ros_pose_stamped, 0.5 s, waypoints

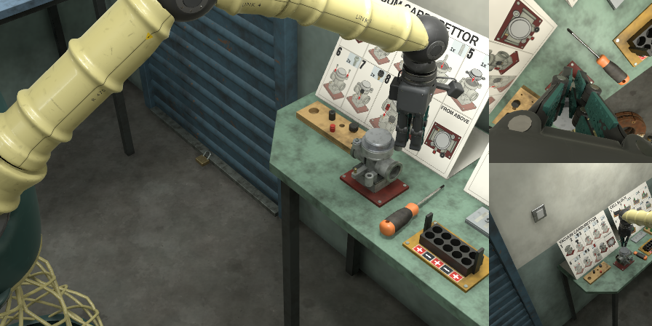R 913 -296 136, 0 1 -100, -77 -64 0, 8. Camera 176 -1190 1051, 29 70 -65, 90 -42 -5
pose: {position: {x: 0.9128, y: -0.2957, z: 0.1360}, orientation: {x: -0.905, y: 0.425, z: 0.004, w: 0.004}}
gripper: {position: 0.0076}

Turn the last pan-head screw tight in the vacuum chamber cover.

pose: {position: {x: 0.9122, y: -0.2936, z: 0.1355}, orientation: {x: -0.914, y: 0.405, z: 0.007, w: -0.002}}
gripper: {position: 0.0227}
